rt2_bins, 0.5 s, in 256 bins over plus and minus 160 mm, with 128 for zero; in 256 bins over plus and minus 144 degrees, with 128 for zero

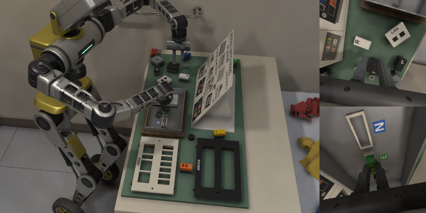R 429 109 45, -16 43 -89, -94 -34 0, 14. L 368 361 130, 0 0 -100, -94 -35 0, 24. Base. Camera 1015 -1145 1311, -33 66 -67, 89 45 1

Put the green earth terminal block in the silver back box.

0 128 128 124 128 128 128 255 128 128 128 128 128 128 200 128 128 128
